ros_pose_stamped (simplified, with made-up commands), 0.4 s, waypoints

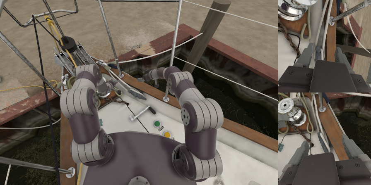R 631 48 362, 44 53 -72, 77 -64 0, 94. L 582 293 283, 71 -2 -70, 60 -50 62, 62. Camera 14 13 1060, 55 6 -83, 12 -99 0
right_pose: {position: {x: 0.6313, y: 0.0478, z: 0.3625}, orientation: {x: -0.841, y: -0.393, z: -0.337, w: 0.160}}
right_gripper: {position: 0.0940}
left_pose: {position: {x: 0.5818, y: 0.2928, z: 0.2829}, orientation: {x: 0.802, y: 0.456, z: 0.330, w: 0.201}}
left_gripper: {position: 0.0617}

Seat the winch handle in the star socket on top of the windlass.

right_pose: {position: {x: 0.6314, y: 0.0480, z: 0.3630}, orientation: {x: -0.841, y: -0.393, z: -0.337, w: 0.160}}
left_pose: {position: {x: 0.5635, y: 0.2125, z: 0.2570}, orientation: {x: 0.907, y: 0.261, z: 0.291, w: 0.159}}
